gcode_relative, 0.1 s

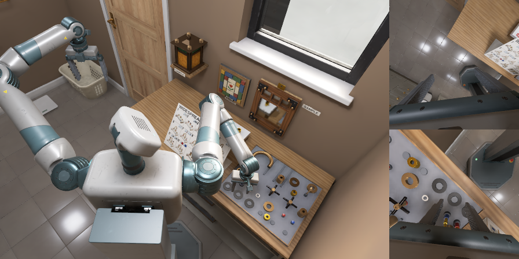R 231 -449 71, -1 0 -100, 12 99 0, 68. L 605 323 514, 0 0 -100, 0 -100 0, 128. Base. Camera -328 -185 1279, 63 -1 -78, 2 -100 2

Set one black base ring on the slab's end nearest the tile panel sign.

T1 G91 G1 X0.3 Y0.6 Z-3.8
